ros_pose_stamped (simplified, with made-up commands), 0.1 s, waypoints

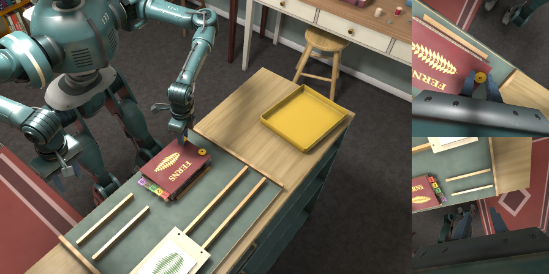R 465 -378 268, 0 1 -100, 1 -100 -1, 42. L 476 27 76, 0 0 -100, -34 94 0, 24. Base. Camera 1084 -568 1085, -42 49 -76, 76 64 0
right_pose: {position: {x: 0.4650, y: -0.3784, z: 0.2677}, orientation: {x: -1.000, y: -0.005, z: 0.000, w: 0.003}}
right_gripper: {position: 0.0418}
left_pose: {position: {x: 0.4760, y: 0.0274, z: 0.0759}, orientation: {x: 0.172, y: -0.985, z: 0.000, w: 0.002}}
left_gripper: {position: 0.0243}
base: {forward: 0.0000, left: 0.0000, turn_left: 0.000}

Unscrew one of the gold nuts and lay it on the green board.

right_pose: {position: {x: 0.4644, y: -0.3785, z: 0.2684}, orientation: {x: -1.000, y: 0.000, z: 0.000, w: 0.000}}
left_pose: {position: {x: 0.4763, y: 0.0268, z: 0.0761}, orientation: {x: 0.398, y: -0.917, z: 0.001, w: 0.002}}
left_gripper: {position: 0.0000}
base: {forward: 0.0000, left: -0.0001, turn_left: -0.001}
